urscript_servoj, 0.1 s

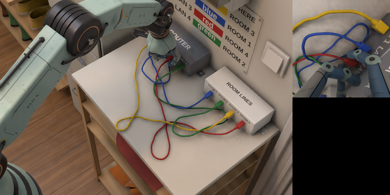R joints -24 51 67 -6 48 15, 598 269 41, 13 3 -99, 97 22 13, 34, tips 0 29 102, 20 12 147, -20 11 147. Torso joints 291. Base. Camera 156 -559 1149, 24 53 -82, 91 -42 0
servoj([-0.4232, 0.8975, 1.1679, -0.1048, 0.8404, 0.2553])
rq_move(194)
set_thumb([0.000, 0.029, 0.102])
set_index([0.020, 0.012, 0.147])
set_middle([-0.020, 0.011, 0.147])
set_torso([0.291])
set_base([0.000, 0.000, 0.0000])

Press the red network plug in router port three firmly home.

servoj([-0.4234, 0.8968, 1.1692, -0.1054, 0.8396, 0.2559])
rq_move(208)
set_index([0.012, 0.007, 0.147])
set_middle([-0.012, 0.006, 0.147])
set_base([0.000, 0.000, 0.0001])
